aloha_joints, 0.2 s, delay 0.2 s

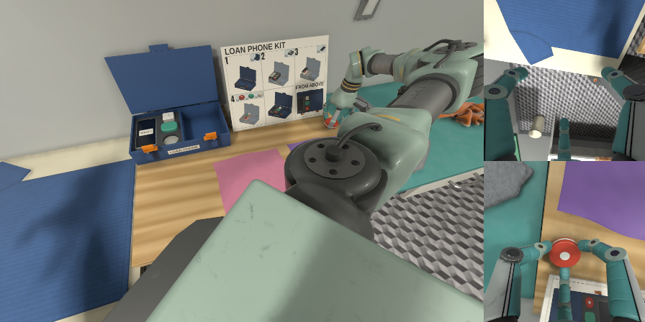R joints 76 111 -104 69 -96 79 77, 96 -777 25, 1 0 -100, 83 55 0, 47, tips 0 -30 147, 28 16 146, -28 16 146. L joints 126 48 -110 77 -114 128 -108, 517 365 325, 0 0 -100, 0 -100 0, 124, tips 0 71 147, 61 -35 147, -61 -35 147. Torso joints 380. Base. Head -56 52. Camera 65 -64 547, 34 -51 -79, -83 -56 0
[2.195, 0.830, -1.920, 1.346, -1.996, 2.234, -1.885, 0.88, 0.000, 0.071, 0.147, 0.061, -0.035, 0.147, -0.061, -0.035, 0.147, 1.318, 1.945, -1.808, 1.198, -1.681, 1.374, 1.351, 0.33, 0.000, -0.030, 0.147, 0.028, 0.016, 0.146, -0.028, 0.016, 0.146, 0.380, 0.000, 0.000, 0.000, -0.976, 0.913]

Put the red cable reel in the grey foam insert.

[2.194, 0.830, -1.920, 1.345, -1.995, 2.233, -1.886, 0.88, 0.000, 0.070, 0.147, 0.061, -0.036, 0.147, -0.061, -0.036, 0.147, 1.159, 2.021, -1.469, 1.281, -1.802, 1.623, 1.293, 0.22, 0.000, -0.024, 0.145, 0.021, 0.012, 0.144, -0.021, 0.012, 0.144, 0.380, 0.000, 0.000, 0.000, -0.975, 0.913]
